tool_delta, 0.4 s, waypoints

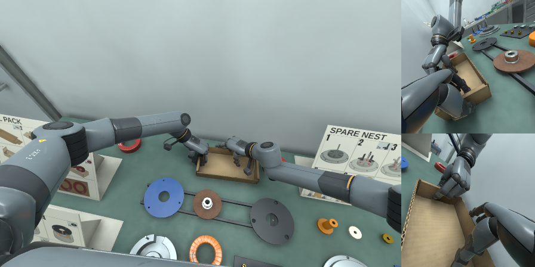R 124 692 428, -16 97 19, -66 -25 71, 75, tips 18 -17 119, 29 105 124, 6 44 75, -13 40 67. L -3 694 385, 4 98 -21, -99 7 13, 0, tips 17 -33 123, 24 -54 123, 6 -45 62, -14 -43 55. Base. Head 6 52. Camera 718, 0 79 62, 100 0 0

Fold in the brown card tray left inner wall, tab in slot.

R500499505499501499499t499500501i500500500m500500500r500500499 L498502512500504499502t500501500i500498500m500500501r500500501 B500500500 E499499
